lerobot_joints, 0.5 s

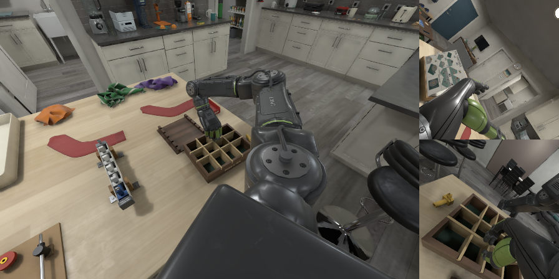R joints 81 73 -99 74 107 -107 -156, 327 -508 72, -1 0 -100, -92 39 0, 15, tips 15 31 124, 24 61 125, 6 62 125, -10 40 66, -21 39 59. L joints 62 26 -22 133 13 -91 128, 506 139 530, 73 -67 8, -68 -74 2, 96, tips 15 12 123, 21 -106 124, 4 -106 125, -13 -107 122, -28 -104 102. Torso joints 462. Base. Head -57 46. Camera 65 -68 587, 37 -58 -72, -84 -54 0
{"right_j1.pos": 81.2, "right_j2.pos": 73.3, "right_j3.pos": -99.1, "right_j4.pos": 73.9, "right_j5.pos": 107.0, "right_j6.pos": -106.8, "right_j7.pos": -156.3, "right_grip.pos": 16, "right_thumb_x.pos": 15.4, "right_thumb_y.pos": 31.3, "right_thumb_z.pos": 124.2, "right_index_x.pos": 23.6, "right_index_y.pos": 61.4, "right_index_z.pos": 125.2, "right_middle_x.pos": 6.4, "right_middle_y.pos": 62.3, "right_middle_z.pos": 124.7, "right_ring_x.pos": -10.1, "right_ring_y.pos": 40.0, "right_ring_z.pos": 65.9, "right_little_x.pos": -21.4, "right_little_y.pos": 38.5, "right_little_z.pos": 59.0, "left_j1.pos": 61.9, "left_j2.pos": 26.2, "left_j3.pos": -22.3, "left_j4.pos": 132.7, "left_j5.pos": 13.4, "left_j6.pos": -90.6, "left_j7.pos": 127.7, "left_grip.pos": 100, "left_thumb_x.pos": 15.0, "left_thumb_y.pos": 12.0, "left_thumb_z.pos": 123.1, "left_index_x.pos": 21.1, "left_index_y.pos": -105.6, "left_index_z.pos": 124.2, "left_middle_x.pos": 4.0, "left_middle_y.pos": -106.2, "left_middle_z.pos": 125.3, "left_ring_x.pos": -12.6, "left_ring_y.pos": -106.9, "left_ring_z.pos": 121.5, "left_little_x.pos": -28.1, "left_little_y.pos": -104.4, "left_little_z.pos": 102.2, "t1.pos": 462.3, "forward.pos": 0.0, "left.pos": 0.0, "turn_left.pos": 0.0, "pan.pos": -57.3, "tilt.pos": 46.3}

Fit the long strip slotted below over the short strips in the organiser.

{"right_j1.pos": 89.8, "right_j2.pos": 75.6, "right_j3.pos": -101.1, "right_j4.pos": 77.4, "right_j5.pos": 108.2, "right_j6.pos": -112.4, "right_j7.pos": -153.5, "right_grip.pos": 53, "right_thumb_x.pos": 15.3, "right_thumb_y.pos": 14.3, "right_thumb_z.pos": 124.7, "right_index_x.pos": 23.5, "right_index_y.pos": 79.8, "right_index_z.pos": 125.2, "right_middle_x.pos": 6.4, "right_middle_y.pos": 79.3, "right_middle_z.pos": 125.7, "right_ring_x.pos": -10.2, "right_ring_y.pos": 40.7, "right_ring_z.pos": 65.3, "right_little_x.pos": -21.1, "right_little_y.pos": 38.6, "right_little_z.pos": 59.0, "left_j1.pos": 62.2, "left_j2.pos": 26.2, "left_j3.pos": -22.1, "left_j4.pos": 132.7, "left_j5.pos": 13.7, "left_j6.pos": -90.9, "left_j7.pos": 127.6, "left_grip.pos": 100, "left_thumb_x.pos": 15.0, "left_thumb_y.pos": 12.0, "left_thumb_z.pos": 123.1, "left_index_x.pos": 21.1, "left_index_y.pos": -105.6, "left_index_z.pos": 124.2, "left_middle_x.pos": 4.0, "left_middle_y.pos": -106.2, "left_middle_z.pos": 125.3, "left_ring_x.pos": -12.6, "left_ring_y.pos": -106.9, "left_ring_z.pos": 121.5, "left_little_x.pos": -28.2, "left_little_y.pos": -104.4, "left_little_z.pos": 102.2, "t1.pos": 460.4, "forward.pos": 0.0, "left.pos": 0.1, "turn_left.pos": 0.0, "pan.pos": -57.3, "tilt.pos": 46.3}
